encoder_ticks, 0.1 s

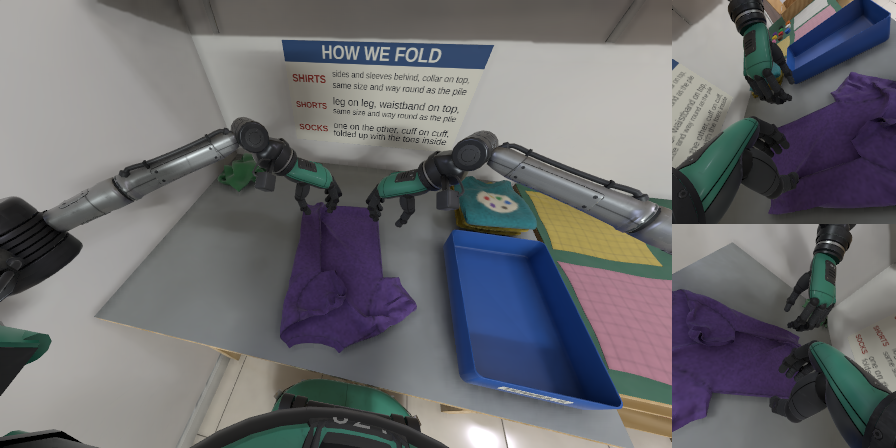R joints 76 44 -75 101 88 -58 -22, 489 -48 140, 2 0 -100, 28 96 0, 37, tips 15 21 125, 21 73 125, 4 73 125, -13 73 122, -28 76 109. L joints 67 52 -64 104 87 -62 -26, 497 116 144, 3 1 -100, -36 93 0, 37, tips 15 -21 124, 21 -73 125, 4 -73 125, -12 -73 122, -27 -75 109. Torso joints 258. Base. Head 9 43. Camera 128 12 528, 64 11 -76, 15 -99 -2
2915,2550,1190,3202,3051,1390,1796,37,15,21,125,21,73,125,4,73,125,-13,73,122,-28,76,109,2812,2640,1324,3226,3043,1344,1753,37,15,-21,124,21,-73,125,4,-73,125,-12,-73,122,-27,-75,109,258,0,0,2048,2147,2538

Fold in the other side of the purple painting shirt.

2936,2483,1181,3062,3100,1389,1690,38,15,20,124,21,74,125,4,73,125,-13,74,122,-28,76,109,2791,2686,1316,3347,3002,1365,1850,38,15,-20,124,21,-73,125,4,-74,125,-12,-74,122,-27,-76,109,257,0,0,2048,2145,2537
